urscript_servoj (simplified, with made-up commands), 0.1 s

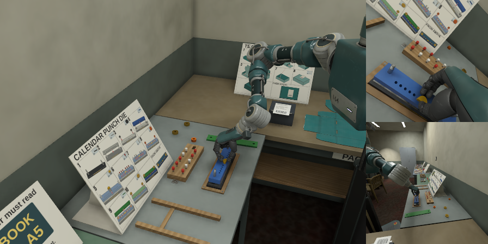R joints 51 64 -98 129 10 -79 111, 387 -216 867, 1 1 -100, 90 -44 0, 12, tips 15 32 124, 24 58 125, 6 60 125, -10 43 56, -22 41 51. Torso joints 793. Base. Camera 676 831 1632, -10 -87 -49, -99 12 0
servoj([0.8981, 1.1193, -1.7181, 2.2485, 0.1784, -1.3809, 1.9358])
rq_move(222)
set_thumb([0.015, 0.032, 0.124])
set_index([0.024, 0.058, 0.125])
set_middle([0.006, 0.060, 0.125])
set_ring([-0.010, 0.043, 0.056])
set_little([-0.022, 0.041, 0.051])
set_torso([0.793])
set_base([0.000, 0.000, 0.0000])

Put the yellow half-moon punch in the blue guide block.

servoj([0.9114, 1.1353, -1.7050, 2.2777, 0.1995, -1.3965, 1.9215])
rq_move(179)
set_thumb([0.015, 0.024, 0.124])
set_index([0.024, 0.069, 0.125])
set_middle([0.006, 0.069, 0.125])
set_ring([-0.010, 0.042, 0.060])
set_little([-0.021, 0.039, 0.054])
